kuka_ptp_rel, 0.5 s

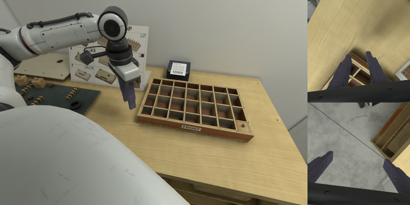R joints 124 83 -105 123 -76 103 -106, 335 -367 161, 0 0 -100, 53 85 0, 128. L joints 79 83 -68 127 96 -99 30, 333 352 108, 0 -1 -100, 25 97 -1, 37. Torso joints 355. Base. Head 41 46. Camera 131 53 465, 52 46 -72, 66 -75 0

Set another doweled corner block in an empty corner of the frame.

R: PTP_REL {A1 0.08, A2 -0.05, A3 0.04, A4 -0.02, A5 0.08, A6 0.08, A7 0.04}
L: PTP_REL {A1 0.18, A2 28.04, A3 -3.12, A4 -0.61, A5 2.61, A6 4.54, A7 -13.01}
